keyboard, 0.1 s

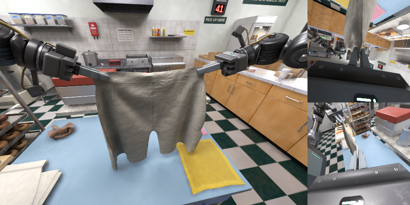R 172 100 386, -94 34 7, 7 1 100, 3. L -157 99 316, 78 47 41, -46 0 89, 9. Base. Head -12 32. Camera 1447, 0 52 85, 100 0 0

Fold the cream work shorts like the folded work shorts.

R> x3 L> x9
